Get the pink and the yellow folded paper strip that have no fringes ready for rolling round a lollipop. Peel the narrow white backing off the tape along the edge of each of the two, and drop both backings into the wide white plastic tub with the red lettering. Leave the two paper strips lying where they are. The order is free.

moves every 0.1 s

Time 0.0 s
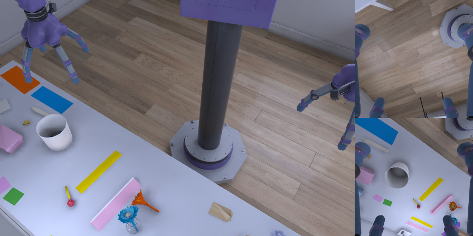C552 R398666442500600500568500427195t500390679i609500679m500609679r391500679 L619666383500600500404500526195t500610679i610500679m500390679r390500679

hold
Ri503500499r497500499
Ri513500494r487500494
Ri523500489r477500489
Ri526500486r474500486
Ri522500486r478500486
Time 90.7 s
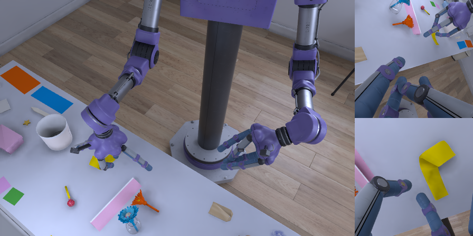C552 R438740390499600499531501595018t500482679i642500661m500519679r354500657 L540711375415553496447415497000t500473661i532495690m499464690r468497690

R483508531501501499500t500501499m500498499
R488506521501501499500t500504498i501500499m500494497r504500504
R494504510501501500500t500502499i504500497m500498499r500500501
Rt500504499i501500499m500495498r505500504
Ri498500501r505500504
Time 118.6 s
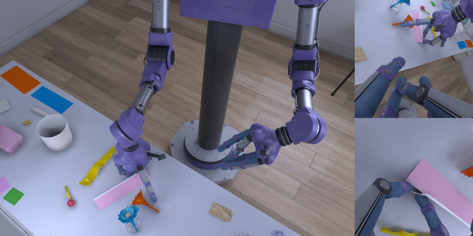C552 R460750383500600500414500449011t500485679i646500657m500516679r358500661 L540711375415553496447415497000t500473661i532495690m499464690r468497690

Rt500505500m500495500
Rt500505500m500495500
Rt500504500m500496500
Rt500505500m500495500
Rt500504500m500495500
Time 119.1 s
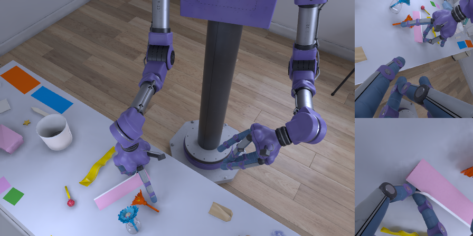C552 R460750383500600500414500449000t500491679i646500657m500510679r358500661 L540711375415553496447415497000t500473661i532495690m499464690r468497690

Rt500505500m500495501
Rt500503498i499500501m500496498
Rt500509495i496500504m500490494r499500499
Rt500513493i493500506m500484490r503500502
Rt500514493i492500506m500483490r507500505
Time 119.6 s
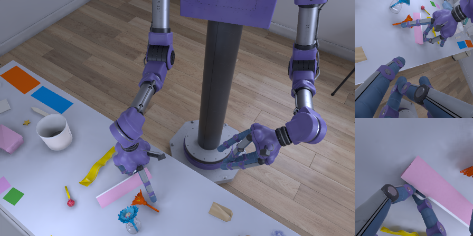C552 R460750383500600500414500449000t500493680i641500662m501509680r362500665 L540711375415553496447415497000t500473661i532495690m499464690r468497690

Ri492500506r507500505
Ri492500506r504500503
Ri492500505r501500500
Ri492500505r499500499
Ri492500505
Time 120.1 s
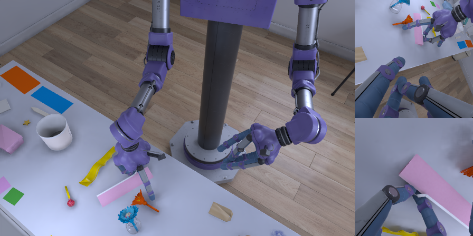C552 R460750383500600500414500449000t500493680i629500670m501509680r375500673 L540711375415553496447415497000t500473661i532495690m499464690r468497690

Ri492500505r497500498
R501503501i491500505
Ri492500504
R501502501i494500503
R501501501i495500502
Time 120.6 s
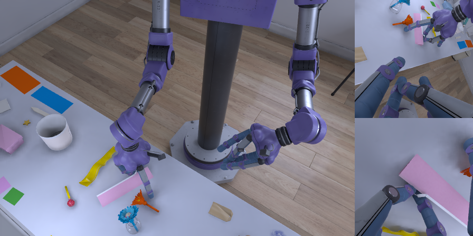C552 R460750383500600500414500449000t500493680i617500676m501509680r375500673 L540711375415553496447415497000t500473661i532495690m499464690r468497690

hold
R500499501
R500498501
R500497500
R500497500
hold
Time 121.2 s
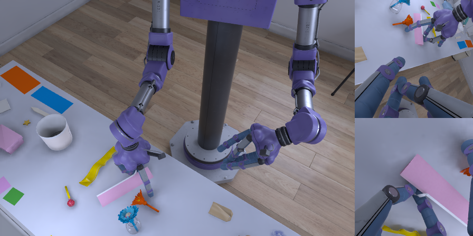C552 R460749383500600500414500449000t500493680i615500677m501509680r375500673 L540711375415553496447415497000t500473661i532495690m499464690r468497690

R500499500
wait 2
R500499500
R499495500
R497490501
R496487502500498500500
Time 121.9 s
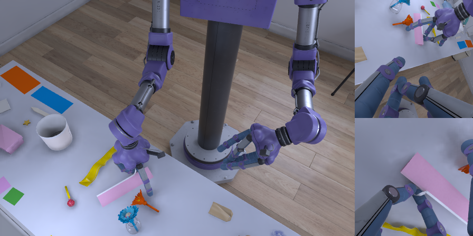C552 R460747383500600500414500449000t500493680i615500677m501509680r374500673 L540711375415553496447415497000t500473661i532495690m499464690r468497690

R496488502500493500500 L498501500
R497493500500484500500 L488505499500503501500
R497497499500476500500 L476509499500506501500
R497499498500470500500 L462514498501510502500
R497498498500467500500 L453518499501512503500
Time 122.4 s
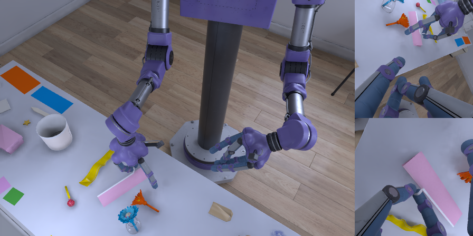C552 R458743383500600500436500423000t500493680i615500677m501509680r374500673 L531715375414551504449414501000t500473661i532495690m499464690r468497690

R496498497501466500500 L448520499501513504500
R496498498501466500500 L448519499501513504500
R497498498500466499500 L448519498501513504500
R497499498500466499500 L448519498501513504500
R497499497500469500500t500510494 L452517499500511504500
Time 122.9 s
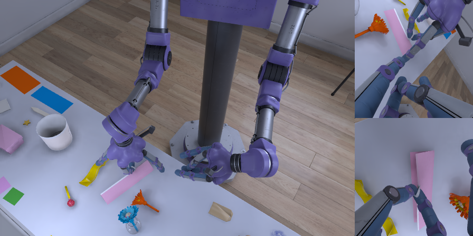C552 R456742382500600501495501400000t500495679i615500677m502508680r374500673 L502725375414543527458410511000t500473661i532495690m499464690r468497690

R498500497500472500500 L458516499500510503500
R499500499500473500500 L462516500500509503500
R498501499500471500500 L465515500500507503500
R498500498500469500500 L469515503500505502500
R498500498500468500500 L475514505
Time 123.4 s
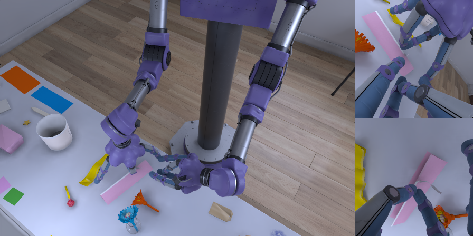C552 R455742381500600501548501412000t500495679i615500677m502508680r374500673 L482733377417537541467407517000t500473661i532495690m499464690r468497690

R498500498500469500500 L479514507
R499499498500476500500t500505497i503500499m498490495r495500497 L483513508
R499499498500484500500i508500496r492500495 L487511506
Ri511500494r491500494 L493505503
R500501500500498500500t500503498i510500495m498493497r493500495
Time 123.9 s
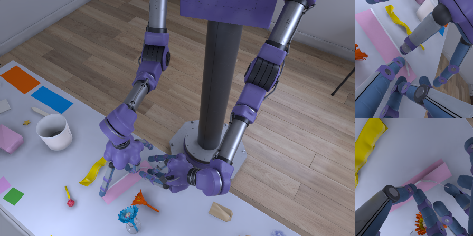C552 R454742380500600501577501437000t500494679i622500674m502508680r368500669 L473738380417538541467407517000t500473661i532495690m499464690r468497690

Rt500501499i512500493m498496498r493500494
R500500500i512500492r493500494
Rt500502498i511500492r492500494
Ri509500494
Rt500503498i505500497m498496497
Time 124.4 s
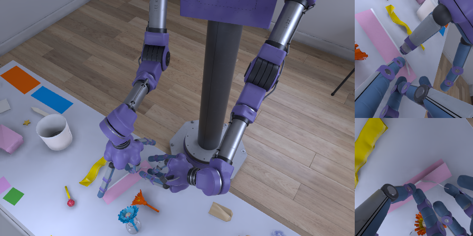C552 R454742380500600501578501437000t500492679i639500663m502508680r361500664 L474738380417538541466407517000t500473661i532495690m499464690r468497690

Rt500504498i500500501m498495497r497500497
Ri497500502m498494497r499500499
Rt500504498i498500501r501500500
Rm499495497
Rt500503498i503500498r499500499
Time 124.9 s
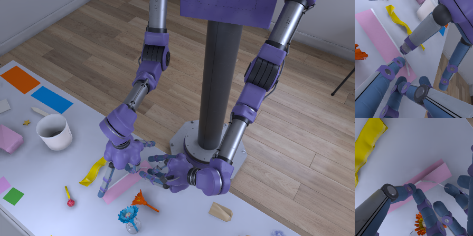C552 R454742380500600501577501437000t500492679i634500668m502508680r365500667 L474738380417538541466407517000t500473661i532495690m499464690r468497690

hold
R501499500500501500500i505500496r495500496 L502500499
R502493502500506500500t500499499i505500496m498500498r492500493 L513498493
R505487503500513500500t500492499i505500496m498507499 L526495487
R509489503500519499500t500485502i509500492m499512500 L535493483
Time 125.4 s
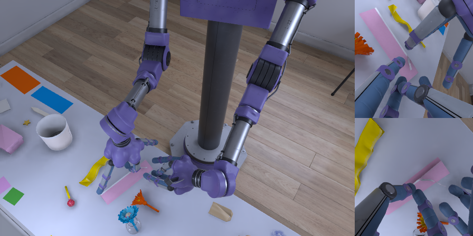C552 R455739381500600500571501430000t500490678i639500664m501509678r364500666 L479737377417538541466408517000t500473661i532495690m499464690r468497690

R514495503500523498500t500489501i505500496r494500495 L537492483
R516499504500525498500t500495500i505500496 L532494485
R517500505500526498500i505500496r495500496 L524495489
R517501504500526497500i503500497r495500496 L513497494
R516501503501524497500t500501500m499500500r495500496
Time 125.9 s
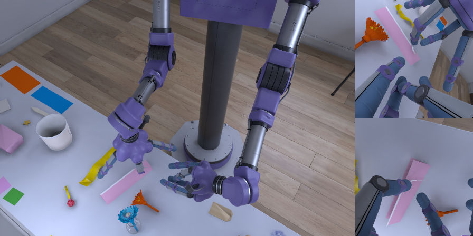C552 R464738383503600499532498405020t500480679i645500658m500520679r361500664 L494734370417538541466407517000t500473661i532495690m499464690r468497690

R511503503501518498500m500499500r495500496
R507504502500511499500t500501500r495500495
R503503501m500499500r496500496
R501501500500501500500r496500496
Rr497500497
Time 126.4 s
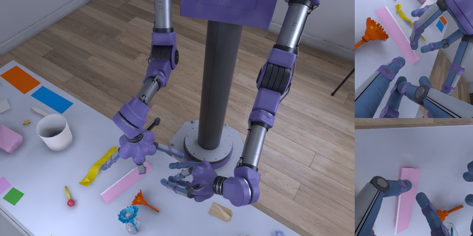C552 R468739384505600499513498401018t500481679i646500657m500519679r359500662 L494734370417538541466407517000t500473661i532495690m499464690r468497690

hold
R500501500
R500506500r497500497
R499512499r497500497
R499514499r497500497
R500512500r497500497
